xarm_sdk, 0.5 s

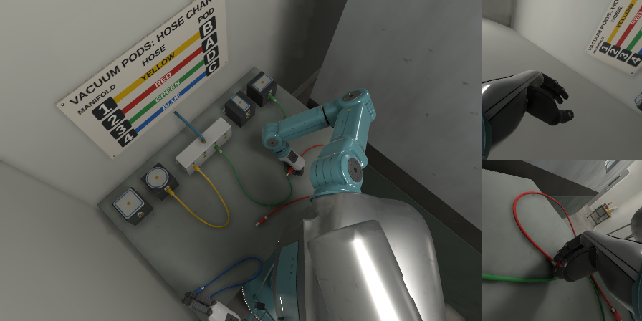R 64 -418 16, 2 3 -100, -87 50 0, 10, tips 15 35 124, 24 59 126, 7 60 126. L 374 55 270, 89 -25 -39, -31 32 -89, 25, tips 15 -26 124, 24 -67 126, 6 -67 125. Base. Camera 251 -6 1181, 1 -35 -94, -100 -4 1
right.set_servo_cartesian([63.7, -418.2, 15.5, 179.9, 2.1, -120.1])
right.set_gripper_position(85)
right.move_thumb(15.4, 34.6, 124.4)
right.move_index(24.3, 58.5, 125.6)
right.move_middle(6.7, 59.8, 125.8)
left.set_servo_cartesian([373.7, 54.7, 269.8, -113.7, 12.2, -110.9])
left.set_gripper_position(225)
left.move_thumb(15.2, -26.4, 124.4)
left.move_index(24.0, -66.8, 125.7)
left.move_middle(6.2, -67.0, 125.2)
base.move(0.0, 0.0, 0.0)

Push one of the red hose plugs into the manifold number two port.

right.set_servo_cartesian([70.1, -417.6, 44.6, 180.3, 8.9, -130.1])
right.set_gripper_position(0)
right.move_thumb(17.0, 47.8, 120.3)
right.move_index(23.0, 52.5, 123.6)
right.move_middle(6.3, 51.8, 122.8)
left.set_servo_cartesian([373.7, 54.7, 269.9, -113.7, 12.2, -110.9])
left.move_thumb(15.1, -26.5, 124.4)
left.move_index(23.6, -66.9, 125.9)
left.move_middle(6.1, -67.7, 125.5)
